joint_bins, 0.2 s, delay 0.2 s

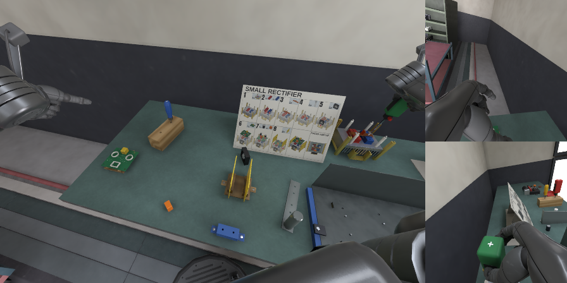R joints 94 80 -99 56 -143 69 -42, 380 -861 289, 50 -51 -70, -69 -73 3, 37, tips 15 19 124, 23 70 126, 6 70 125, -10 43 56, -22 42 51. L joints 83 53 -67 118 -144 95 -44, 541 250 381, 69 -33 -65, -42 -91 1, 54, tips 15 1 125, 15 -92 126, 6 -43 72, -10 -40 64, -21 -39 58. Torso joints 389. Base. Head -16 47. Camera 59 -16 634, 66 -19 -73, -27 -96 0

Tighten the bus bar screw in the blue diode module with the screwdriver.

128 128 128 128 128 128 128 56 128 128 128 128 128 128 128 128 128 128 128 128 128 128 128 128 128 128 128 128 128 128 142 128 128 128 128 128 128 128 128 128 128 128 128 128 128 128 128 128 128 128 128 128
